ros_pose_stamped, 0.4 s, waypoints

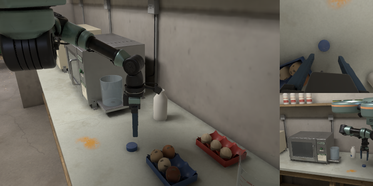R 347 -132 935, 0 0 -100, 95 30 0, 64. Camera -327 -373 1382, 87 29 -39, 30 -95 -2
pose: {position: {x: 0.3468, y: -0.1323, z: 0.9353}, orientation: {x: -0.593, y: -0.805, z: 0.000, w: 0.003}}
gripper: {position: 0.0640}

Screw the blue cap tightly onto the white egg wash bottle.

pose: {position: {x: 0.3452, y: -0.1344, z: 0.9118}, orientation: {x: -0.542, y: -0.841, z: 0.002, w: -0.001}}
